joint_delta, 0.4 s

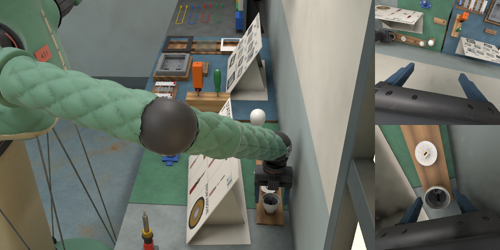R joints 90 26 -125 85 -86 55 -30, 833 -119 65, 0 0 -100, 100 -4 0, 76. L joints 123 50 -107 89 110 -98 38, 822 362 639, 0 0 -100, 0 100 0, 110. Torso joints 809. Camera 718 -1155 1037, -11 82 -56, 99 10 -4

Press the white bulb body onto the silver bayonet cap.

R500499500499501502499456 L500500500500500500500500
